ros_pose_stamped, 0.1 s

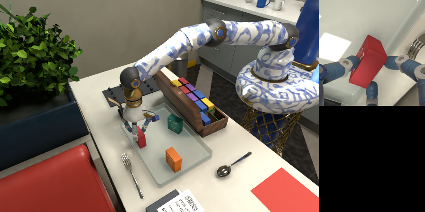R 712 -88 77, 5 0 -100, 100 0 5, 41, tips 0 -29 147, 24 14 147, -25 15 146. Base. Camera 884 426 674, -36 -66 -66, -86 51 -4
pose: {position: {x: 0.7120, y: -0.0877, z: 0.0771}, orientation: {x: 0.707, y: 0.707, z: 0.020, w: 0.018}}
gripper: {position: 0.0411}
thumb: {thumb_x: 0.0000, thumb_y: -0.0287, thumb_z: 0.1468}
index: {index_x: 0.0243, index_y: 0.0145, index_z: 0.1466}
middle: {middle_x: -0.0246, middle_y: 0.0146, middle_z: 0.1465}
base: {forward: 0.0000, left: 0.0000, turn_left: 0.000}

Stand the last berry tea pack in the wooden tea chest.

pose: {position: {x: 0.7119, y: -0.0876, z: 0.0771}, orientation: {x: 0.706, y: 0.707, z: 0.020, w: 0.018}}
gripper: {position: 0.0151}
thumb: {thumb_x: 0.0000, thumb_y: -0.0155, thumb_z: 0.1407}
index: {index_x: 0.0081, index_y: 0.0046, index_z: 0.1385}
middle: {middle_x: -0.0083, middle_y: 0.0047, middle_z: 0.1384}
base: {forward: 0.0000, left: 0.0001, turn_left: 0.000}
